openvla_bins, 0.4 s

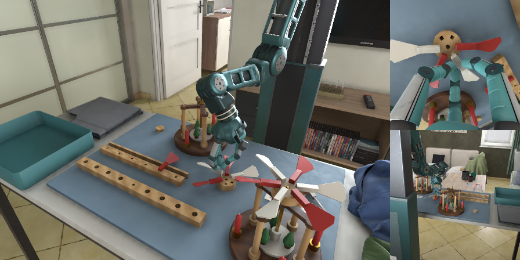R 79 102 782, -14 88 46, -97 -22 12, 9, tips 0 -7 153, 19 11 153, -7 4 154. Base. Camera 566, 1 -86 -52

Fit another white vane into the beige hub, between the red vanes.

127 133 119 138 138 108 0 128 128 128 123 125 128 128 128 128 128 128 128
